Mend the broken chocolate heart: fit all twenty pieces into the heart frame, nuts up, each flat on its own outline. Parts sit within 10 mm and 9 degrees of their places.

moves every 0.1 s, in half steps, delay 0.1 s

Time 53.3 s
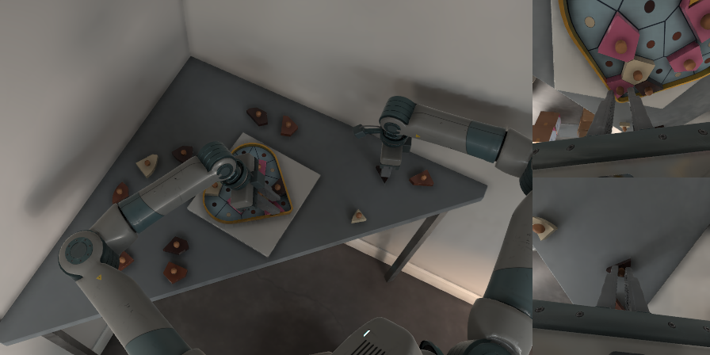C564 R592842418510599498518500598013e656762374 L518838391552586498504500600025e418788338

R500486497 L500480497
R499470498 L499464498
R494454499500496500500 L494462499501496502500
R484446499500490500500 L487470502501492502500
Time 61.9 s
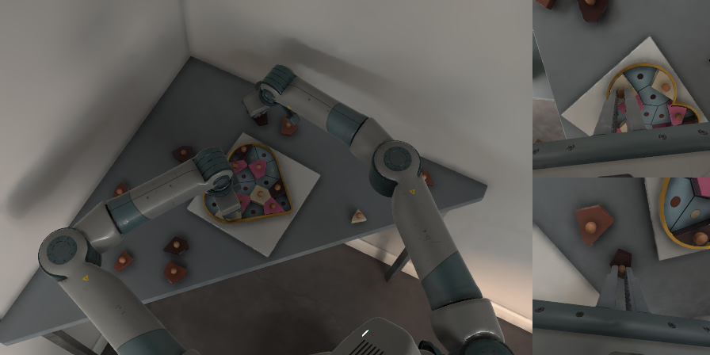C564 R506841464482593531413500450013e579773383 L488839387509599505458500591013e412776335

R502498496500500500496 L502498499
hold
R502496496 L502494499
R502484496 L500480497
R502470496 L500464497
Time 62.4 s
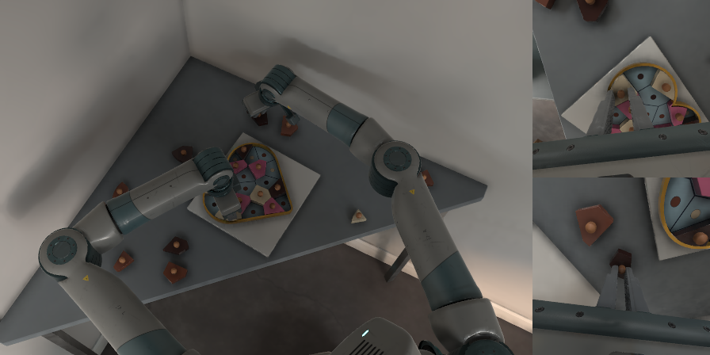C564 R506841464482593531413500450013e579773383 L488839387509599504458500591026e412776335

R501454492501502502500 L496458495
R499446486501506502500 L490464493500498500500
R495446469500514500500 L471476484498494501500
R488452452500522500500 L451484473500490503540e467488465
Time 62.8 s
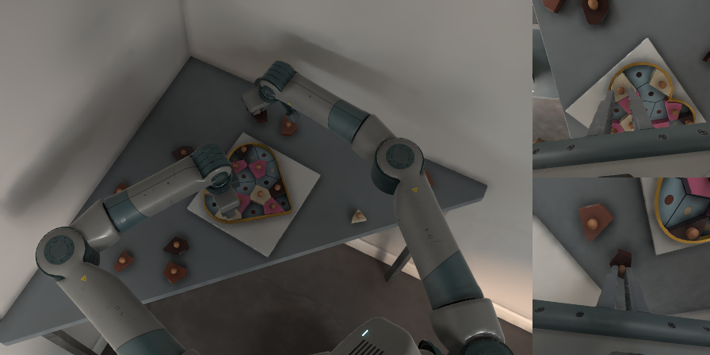C564 R506835463482593531413500451013e580769383 L487833387509599504458500591026e412773334

R480464431500530500500 L426490462498486504540e451490446
R476472412500538500500 L406494452498482504540e440492427
R471482398500544500500 L390496444498478504518
R470488391499550498500 L382498439496478505500
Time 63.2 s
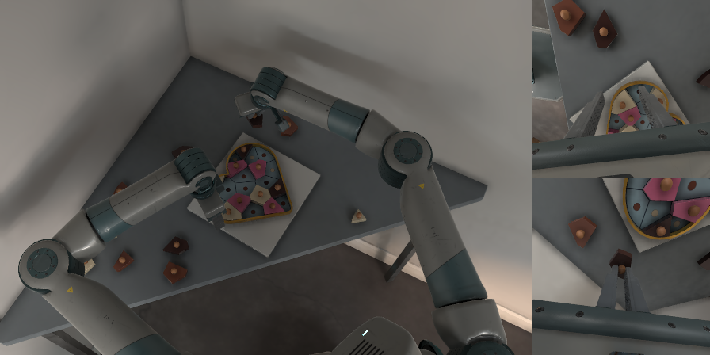C564 R502829453487593534406500466013e583763383 L476831381508600504451500587066e404771326

R468494387497552500500 L377498438496476505500
R467496386498552501500 L376498437496476505500
R467498386498552501500 L376498437496476505500
R468498387500552500500 L378498437495476506500
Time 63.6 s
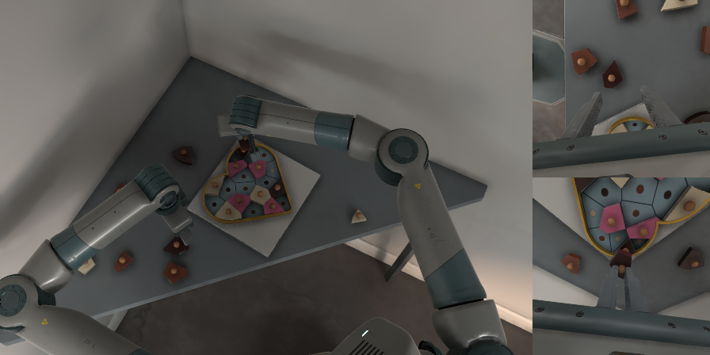C564 R497827435498593536400500494013e578758382 L455831372505600504439500580074e393771308

R468500390500550500500 L382502439495476506500
R470504396500548500500 L387504443495478506500
R475506410498540501500 L402508450496480505500e476498419
R482506427497532500500 L422510460498484504500
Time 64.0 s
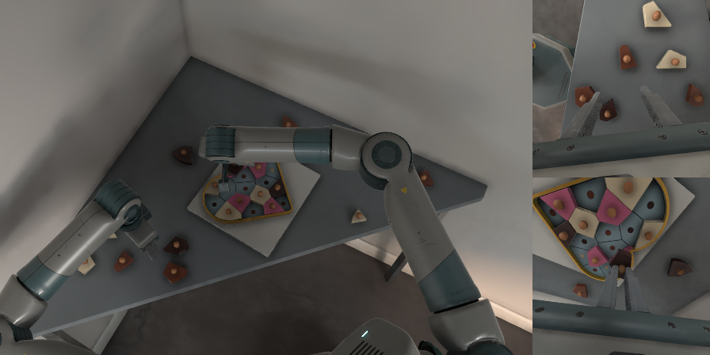C564 R490828417508593535403500523013e569756378 L434832362502600502429500570074e386772290

R488504449499522498500 L447508471
R494504467500514500500 L470506482498494501500
R498502484500508500500 L486502491
L495498496
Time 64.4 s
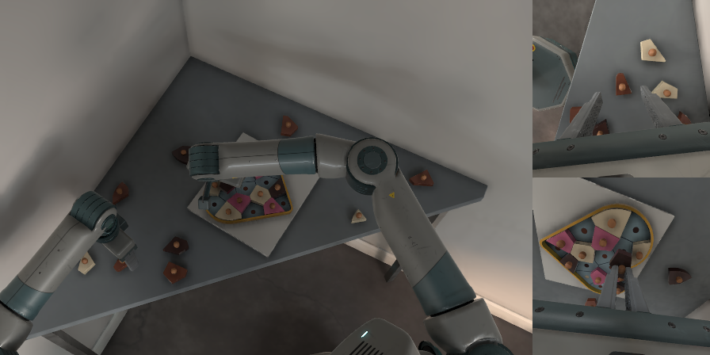C564 R487829407514593533408500538013e562756376 L423834356500600501424500565074e383772281

hold
hold
hold
R502510499 L502512499501500502460
R502524499 L501526502501500502460
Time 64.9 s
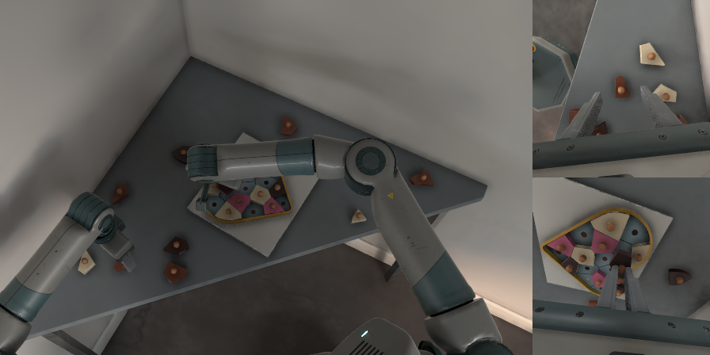C564 R487829406515593533408500540013e562756375 L422834356500600500424500565074e383772280

R502534499 L502538499500500500462
R502534499 L502538499
R502528499 L502530499
R503522498 L502518499
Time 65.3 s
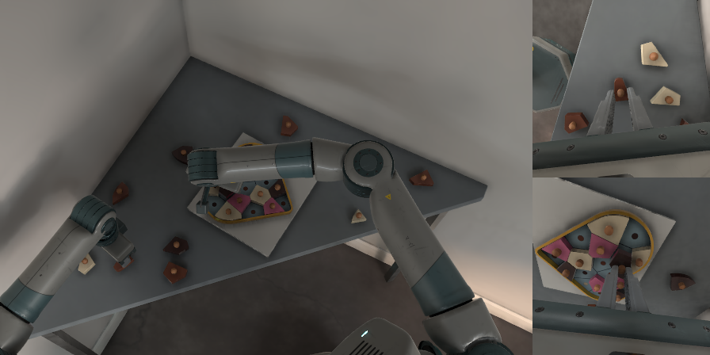C564 R487834406515593533408500540013e561759376 L422839356500600500424500565024e383773280

R503514498 L503508498
R503510498 L503502498500500500485
hold
R502502499501500502512
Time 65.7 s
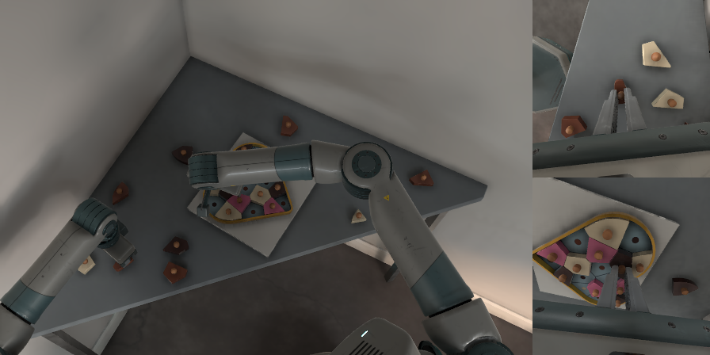C564 R487838406515593533408500540013e561761376 L422842356500600500424500565013e383774280

hold
hold
R502498499500500500500
R502494499 L502496499
R503478498 L502484499
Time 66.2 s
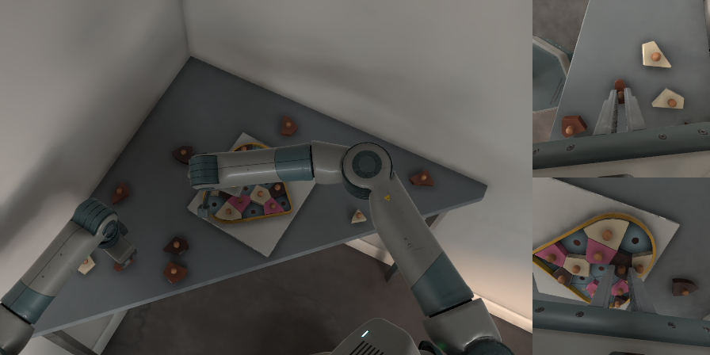C564 R487838406514593533408500540025e562761376 L422842356500600500424500565013e383774280

R503462498 L503470500
R506460501498504501500 L508454501501498502500
R509470506498510501500 L518446504501494502500
R518482514497522502500 L538448512500488500500
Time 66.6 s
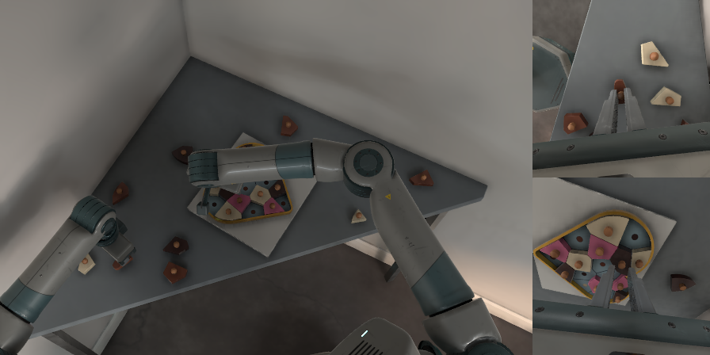C564 R487834406514593533408500540025e562758376 L422838356500600500423500564013e383773280

R526488526494534505540e494504499 L560454521498482501500e514484557
R536492540490550507540e498514501 L591464533498472501500e522484582
R547494552487564509540 L614470541500464500500e532486603
R555496559487576512513 L634480549500458500500e542492620
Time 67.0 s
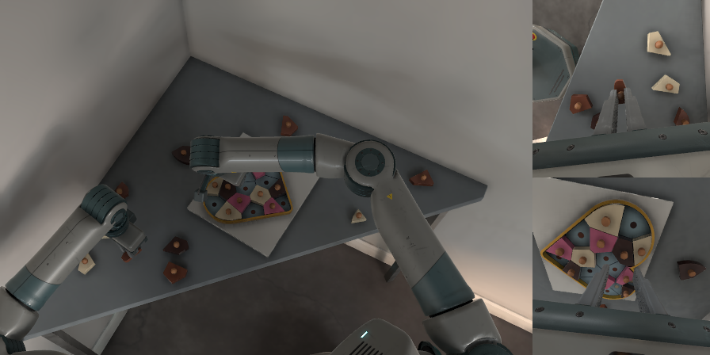C564 R491832410518595527417500556061e562758376 L431831359500600500418500557013e385771288

R560500563488582514500 L643488552500456500500e552494627
R560500566490584517500 L647494554500454500500e563494632
R560500566493584517500 L647496554502454499500e575494631
R560498566494584519500 L647496554502452499500e581496626
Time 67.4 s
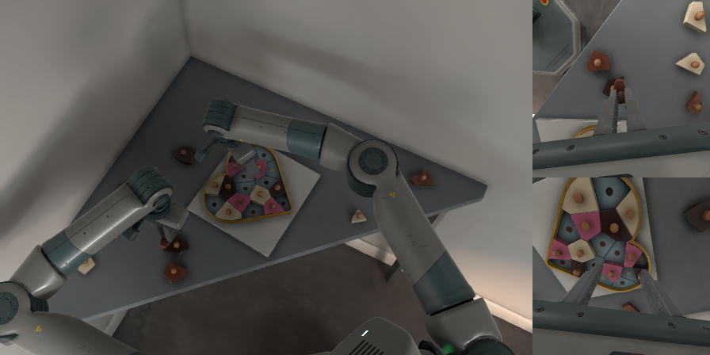C564 R500831421519598511450500587074e565761377 L454829368499600500406499534013e394769310

R560496566497584520500 L650496554502452499500e593494625
R561496567500586520500 L650498554500452497500
R561498567501584519500 L650498554502452499500
R561498567504584519500 L647498554502452499500
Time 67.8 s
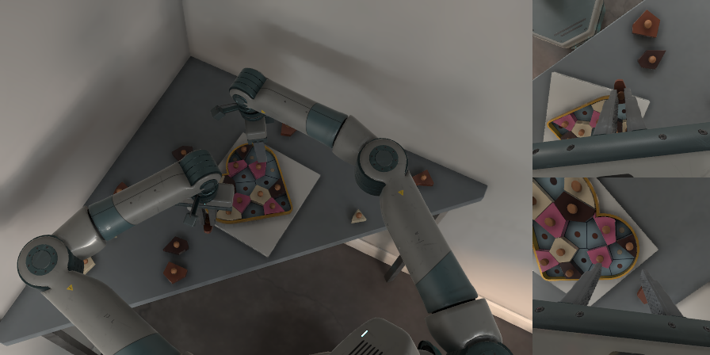C564 R509831432510599500498500600074e571764380 L478828378499600500400499507013e409767331

R558500567506584518500 L647498554502454499500
R558502564508582519500 L643500552502454499500
R554506562509578516500 L637502549502456499500e621496578
R547506552509568513500 L616504542502462499500
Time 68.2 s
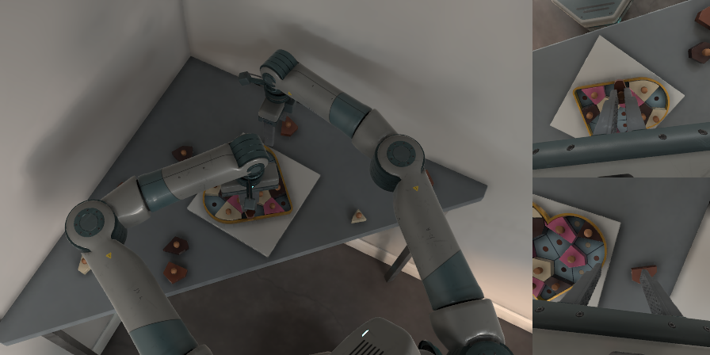C564 R519832444499600500546500589074e580766383 L503828387500600500402500480013e429767348

R538506542510554510500 L595506533502470499500
R526504526507538507500 L564506520502480499500
R516502516505522504500 L539504514502488499500
L519502506
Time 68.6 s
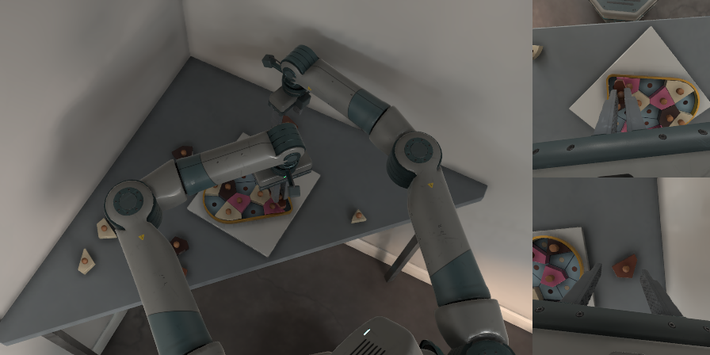C564 R526833452494600507574500568074e588766385 L520830394500600500408500461013e444767357

hold
R502498499500502500500
hold
hold
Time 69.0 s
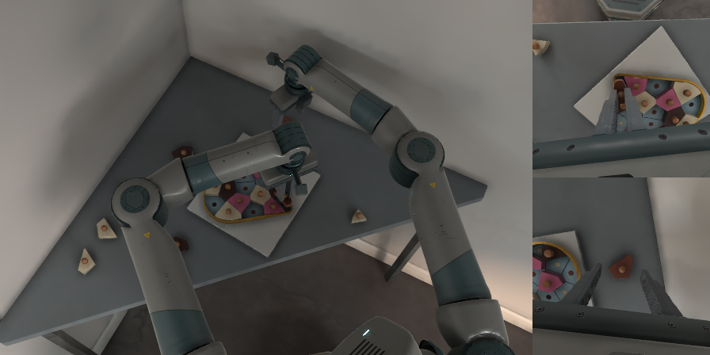C564 R527833454493599508577500564074e589766385 L523830395500600500409500459013e446767358

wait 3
R499498496 L499498498
hold
hold
R501498494
L500498497
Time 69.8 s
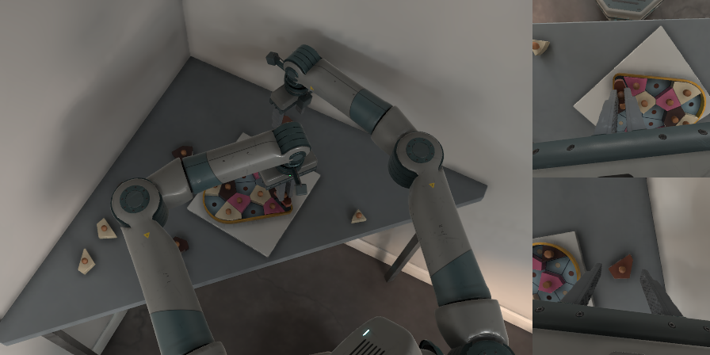C564 R527834454493599508577500564074e589766385 L523830395500600500409500459013e446767358

hold
hold
R503512500500500500460 L500512497
R504526502500500500460 L499526498
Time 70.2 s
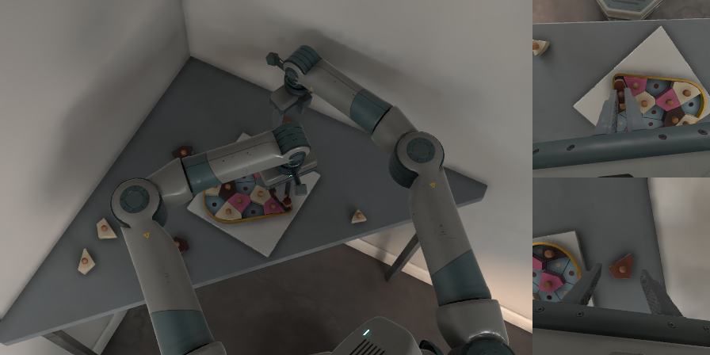C564 R527834453493599508577500564074e589766385 L523830395500600500409500459013e446767358

R504538502500500500460 L499536498
R503538500503500500486 L499534498
R502530499 L500528497
R503518498 L502522496
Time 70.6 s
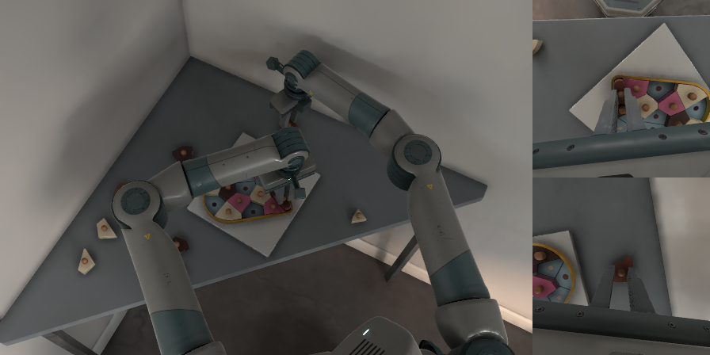C564 R527840454493599508577500564024e589770385 L522836395500600500409500459013e446770358

R502508496500500500500 L502516496
R502502496500500500486 L502510499
hold
R500500497500500500496 L502500499500498500512
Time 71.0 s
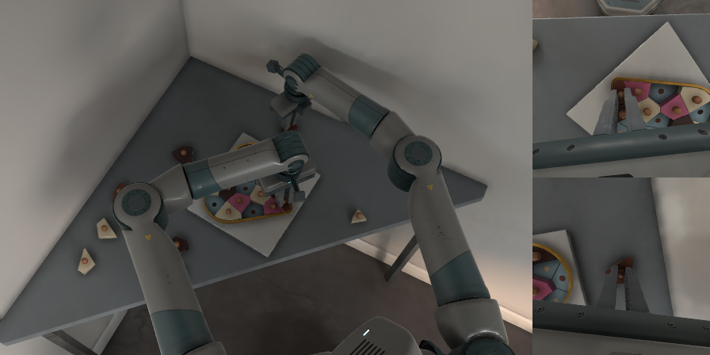C564 R527842454493599508577500564013e589771385 L522839394500600500409500459013e446772358

hold
R500500497500500500496
hold
R502496496 L499496498
R502486496 L499480498
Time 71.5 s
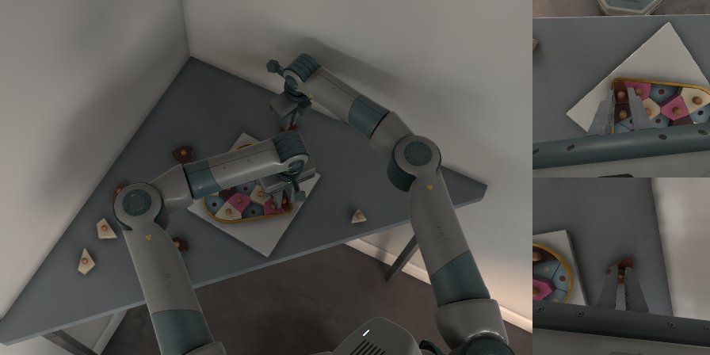C564 R527842454493599508577500564013e589771385 L523839394500600500409500458025e446773358

R502470496 L499464498
R499454491500496500500 L495458494
R497444482500488500500 L488464487500502500500
R490446465500474500500 L470474475
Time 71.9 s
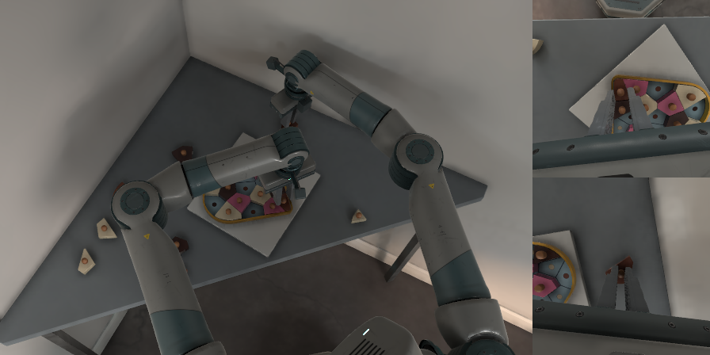C564 R527837454493599508576500565013e590769385 L522834394500600500409500458025e445770358

R483454446500458500500 L449484463500502500540e450488475
R472464419500438500500 L421490446500502500540
R465472400500420500500 L400494429500504500534
R459480384497408500500 L382496418
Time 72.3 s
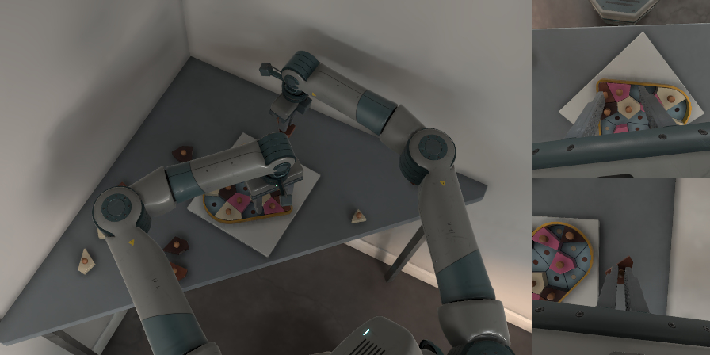C564 R523830444492599507556499583013e595764386 L513832388500600500409500459065e437768354

R456488374497400500500 L375498412498504501500
R454494371497396500500 L371500410498504501500
R454496368498394501500 L370500409498506501500
R455498370498394501500 L369500407e387504377
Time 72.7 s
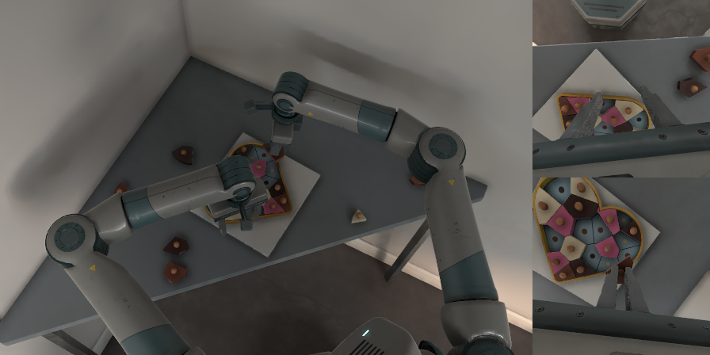C564 R516828424490599501502499600013e599764386 L491831374500600501408501462074e417769339

R455498370497394500500 L370498409498504501500e398502372
R456500374497398500500 L374500411498504501500e405502364
R458504380499404498500 L380504416498504501500e421504367
R465506397500418500500 L399508428498504501500
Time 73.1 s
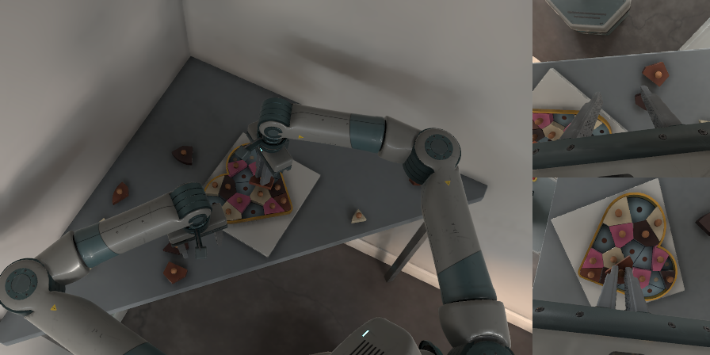C564 R508828403491599495444500583013e597764386 L469832359501600501407501464074e398769318

R474508415498434501500 L419510442
R483506443498454501500 L446508460
R491504464498472501500 L467506475
R497502482500486500500
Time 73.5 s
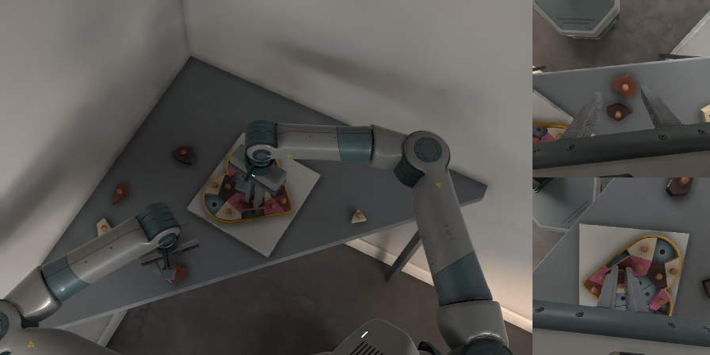C564 R503830389494599492418500557013e592766385 L456833350501600500406501466074e389770299

R500498493500494500500
hold
hold
hold
hold
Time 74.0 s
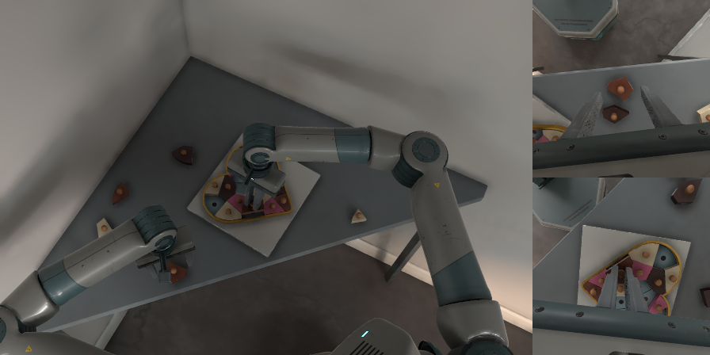C564 R502830388494599491415500553013e591766385 L454834349500600500406500466074e388771296

hold
R503498500
L504498499
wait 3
R503512498 L503512498500502500460
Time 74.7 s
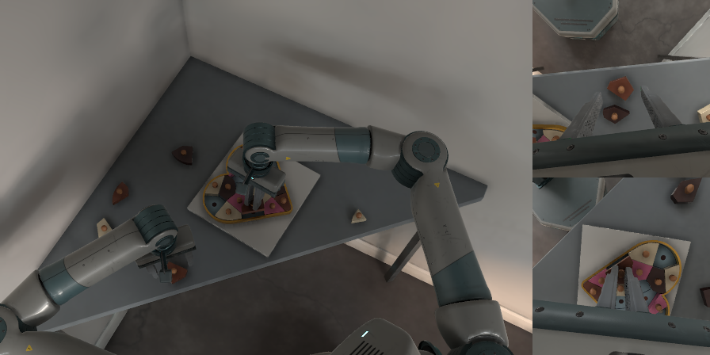C564 R503830388494599491415500553013e591766385 L455834349500600500406500466074e388771297

R503526498 L503526498500502500460
R503536498 L503536498500500500462
R503534498 L503538498
R503528498 L502528499
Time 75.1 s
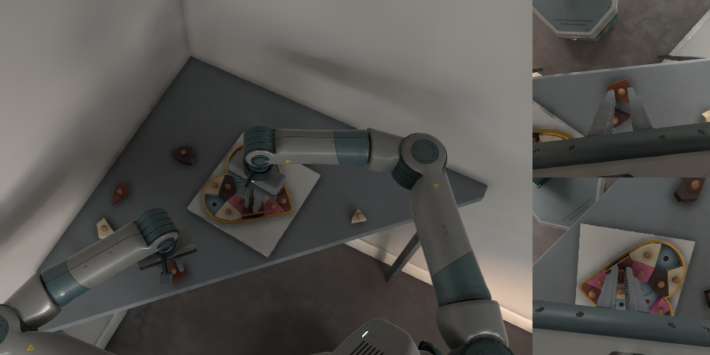C564 R503834388494599491415500553013e591768385 L455838349500600500406500466024e388772297

R503522498 L500520497
R502516499 L502508499
R502510499
R502506499
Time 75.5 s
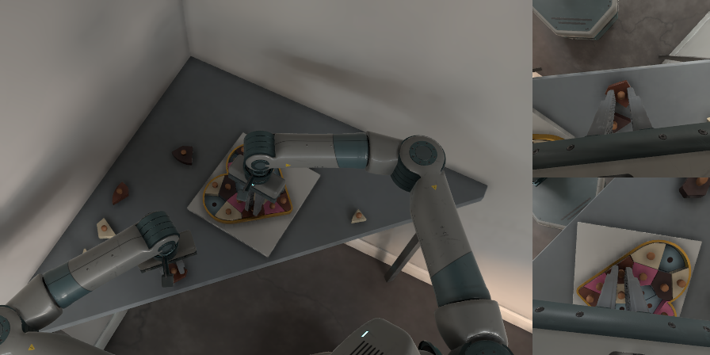C564 R503838388495599491415500553013e591771385 L455842349500600500406500466024e388774296

hold
hold
L502498499501500502486
hold
hold
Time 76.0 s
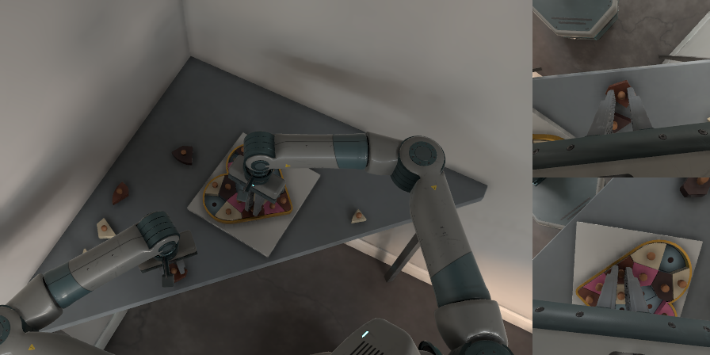C564 R503839388494599491415500553013e591772385 L455842349500600500406500466024e388774296

hold
R502500499500500500513
L502498499500500500496
hold
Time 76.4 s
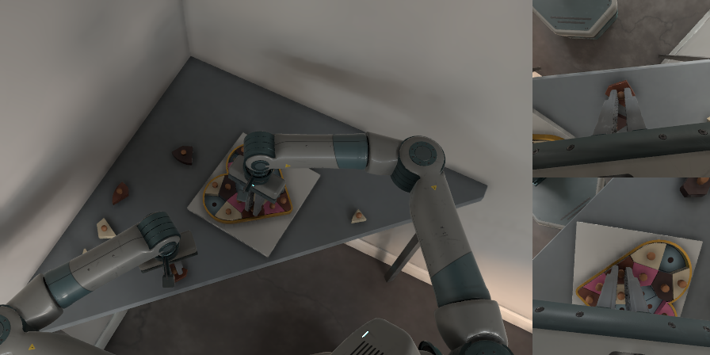C564 R503839388495599491415500553025e591772385 L455842349500600500406500466013e388774297

hold
R503486498 L503490498
R503468498 L503476498
R506458498 L504460499
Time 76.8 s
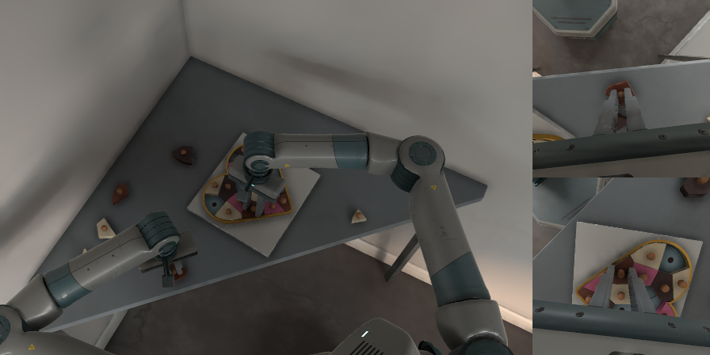C564 R503838388495599491415500553026e591772385 L455842349500600500406500466013e388774296

R510462497 L506450505
R525472497502496499500 L516448518500496500500
R544482496503492498500 L529452533500490500500
R569488497505488496540 L544458554500484500500e534478574
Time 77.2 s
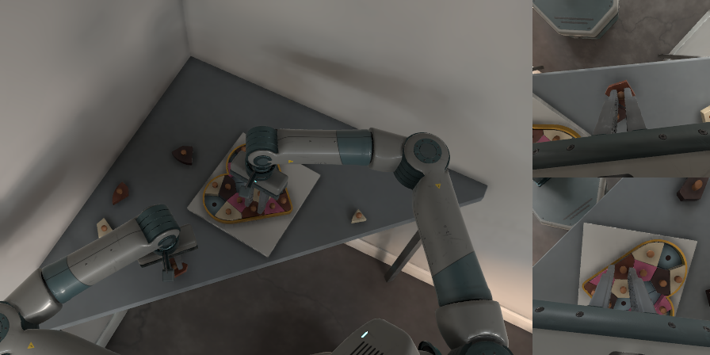C564 R505832388495600492415500552026e593768385 L456834350500600500406500465013e388772298

R594494497508486497540 L561466574500480500500e546476595
R613496495509484496527 L573476588500476500500
R626498493509480496500 L581484599500474500500
R630498492508478494500 L583492605501472502500
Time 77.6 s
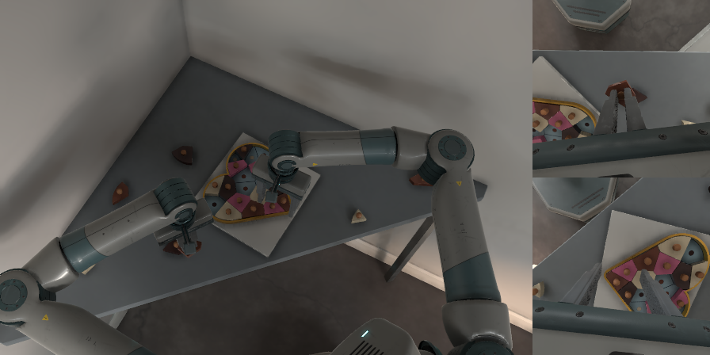C564 R520832388497600496411499545074e605766386 L466829363500600500411500454013e395768312

R633498493508478494500e618488489 L584496607503472500500
R633498493511480495500 L584498607503472500500
R633498493511480495500 L586498608503470500500
R630500492511480495500 L584498607503470500500
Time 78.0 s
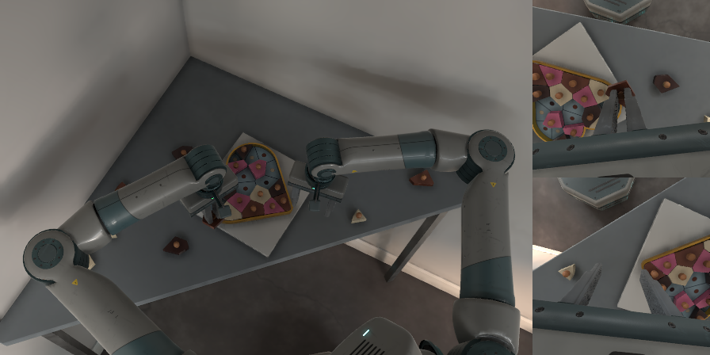C564 R542832387500600502406499533074e625764385 L480828381500600499420499440013e409767331

R629502494509480496500 L582502604503472500500
R614506494508482497500 L573504591502476499500
R596508493508484497500 L561508577502480499500
R570508494505488496500 L544508557503484500500
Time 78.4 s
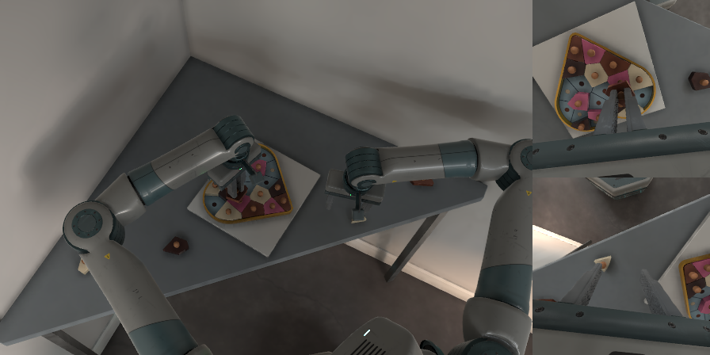C564 R563832386501600508403499522074e645764379 L493829398500600499431499428013e425767346

R544506496503492498500 L527506537503490500500
R523502498 L514502519
R510500497 L506500508502498499500
hold
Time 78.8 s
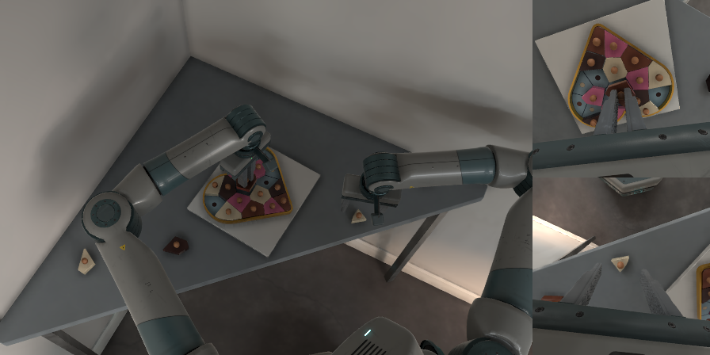C564 R571834386501599510402500518074e654765375 L498830405499600500435500424013e433768351

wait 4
R499498498 L498498497
R496498498 L496498495
hold
hold
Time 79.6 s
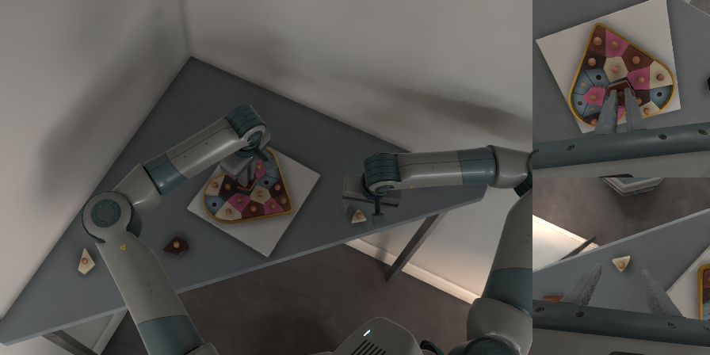C564 R571834386502599510402500518074e654765375 L498830405500600500435500424013e433768351

hold
hold
R502514499500500500460 L498512501e505504504
R502528499502500499460 L500526503e505512504
R502538499502500499460 L500536503e505518504
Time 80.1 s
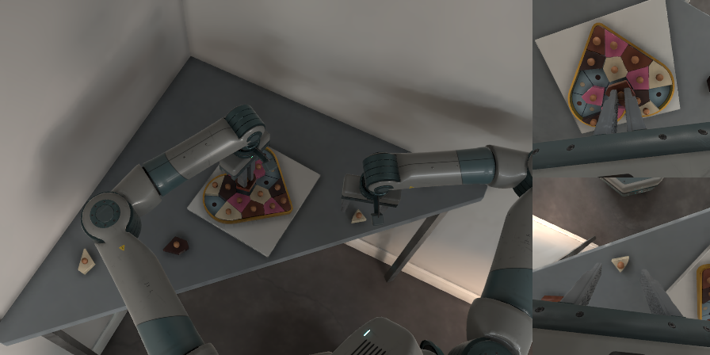C564 R571834386502599510402500518074e654766375 L498830405500600500435500424013e432768351

R502538499e498522501 L501534502
R502530499e503516500 L499528498
R500518497e503510500 L498522494
R500508497500500500472e498504501 L500514493
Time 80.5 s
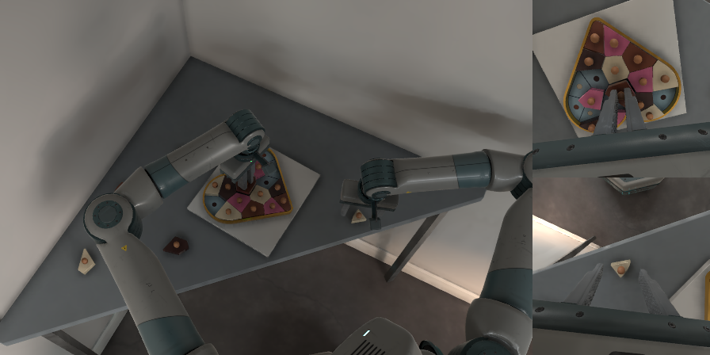C564 R571841386502599511402500518053e654769376 L498837406500600500435500424013e433771351

R500504497500500500476 L500512493
R499500498 L500506497
L499502498500500500512
hold
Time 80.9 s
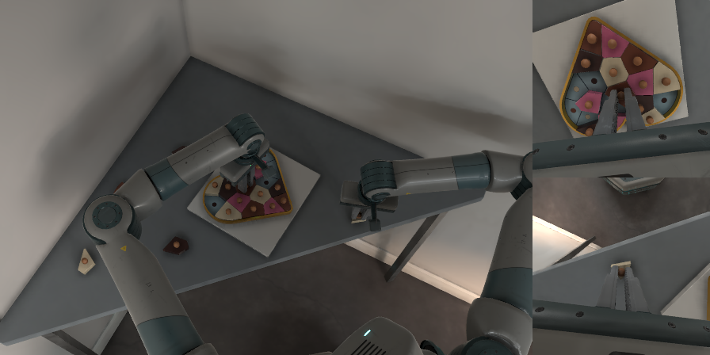C564 R571842386502599511402500518013e654769376 L498839405500600500435500424013e432771351

R500500497500500500496
hold
hold
hold
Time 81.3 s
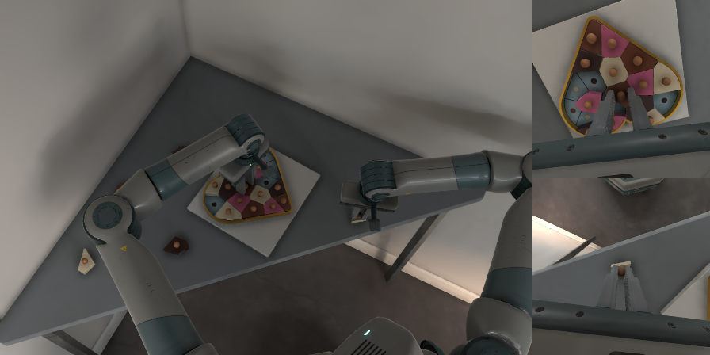C564 R571842386502599511402500518013e654769376 L498839405500600500435500424025e432772351

R499496498 L500494500
R499484498 L502480499
R499470498 L499464498
R494456502 L494458495
R486448505 L484464492500498500500
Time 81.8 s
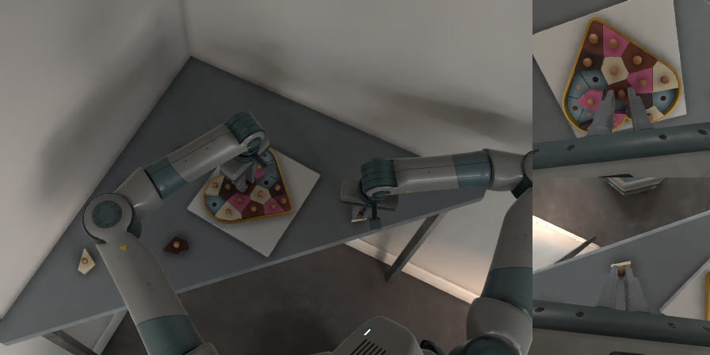C564 R571839386502599510402500518013e654768376 L498836405500600500435500424025e432770351

R466448515 L465476486
R446454524500498500500 L440484479500496500540
R419464538 L409490469500494500540
R396472550501496502500 L386494461500494500537
